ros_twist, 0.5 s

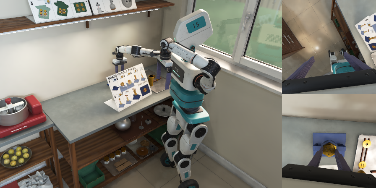R 401 -632 109, 0 0 -100, -96 -29 0, 49. L 333 167 452, 0 0 -100, 0 -100 0, 128. Base. Camera 956 1436 1222, -30 -80 -52, -94 33 5

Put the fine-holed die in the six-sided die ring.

right_twist: {linear: {x: -0.001, y: -0.001, z: -0.008}, angular: {x: 0.01, y: 0.00, z: 0.00}}
right_gripper: {position: 0.062}
left_twist: {linear: {x: 0.000, y: 0.000, z: 0.000}, angular: {x: 0.00, y: 0.00, z: 0.00}}
left_gripper: {position: 0.128}
cmd_vel: {linear: {x: 0.000, y: 0.000}, angular: {z: 0.000}}
